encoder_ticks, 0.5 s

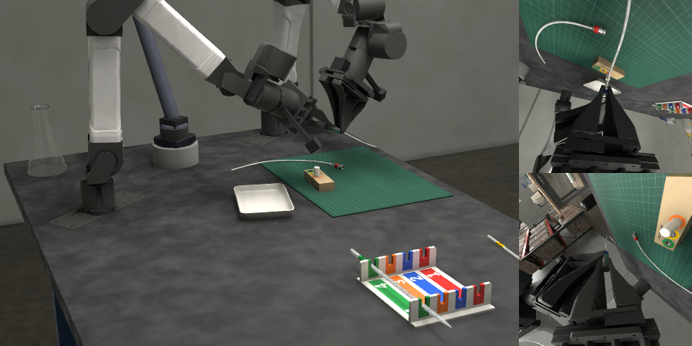R joints 46 4 131 -15 62 -83, 352 64 110, 19 88 -43, -45 -32 -84, 11. L joints 23 14 95 66 54 -78, 357 106 101, -15 -57 -81, 97 -23 -2, 8. Camera 1194 -1382 581, -54 78 -32, 82 57 -2
2572,2095,3535,1874,2748,1102,11,2305,2205,3124,2799,2664,1158,8

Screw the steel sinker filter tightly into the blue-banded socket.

2529,2132,3428,1953,2712,1808,8,2305,2205,3124,2799,2665,1158,0
